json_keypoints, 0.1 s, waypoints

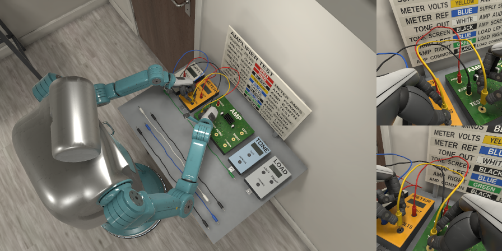R 531 -15 90, 0 53 -85, 100 4 2, 1, tips 15 35 124, 16 57 126, 7 45 65. L 535 78 90, 2 -53 -85, -100 -3 0, 1, tips 15 -36 124, 16 -58 126, 7 -45 65. Base. Camera 156 -425 1348, 21 30 -93, 81 -58 0
{"right": {"points": [532.0, -78.3, 192.1, 521.0, -15.1, 90.1, 541.9, -14.4, 90.5], "thumb": [15.4, 35.3, 124.1], "index": [15.9, 57.5, 125.9], "middle": [6.5, 45.0, 65.0]}, "left": {"points": [532.6, 141.7, 191.9, 524.5, 78.1, 90.0, 545.0, 78.7, 90.1], "thumb": [15.1, -35.9, 124.4], "index": [15.7, -58.0, 125.9], "middle": [6.8, -44.9, 65.0]}, "base": [0.0, 0.0, 0.000]}

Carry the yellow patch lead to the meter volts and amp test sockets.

{"right": {"points": [533.9, -77.5, 188.1, 521.5, -13.9, 86.6, 541.4, -13.2, 86.5], "thumb": [15.6, 41.7, 122.2], "index": [16.9, 50.8, 123.8], "middle": [6.5, 45.0, 64.5]}, "left": {"points": [532.5, 141.9, 188.9, 524.2, 77.8, 87.4, 544.2, 78.3, 87.3], "thumb": [15.2, -42.9, 122.6], "index": [16.8, -50.0, 123.1], "middle": [6.7, -44.8, 64.1]}, "base": [0.2, -0.2, 0.000]}
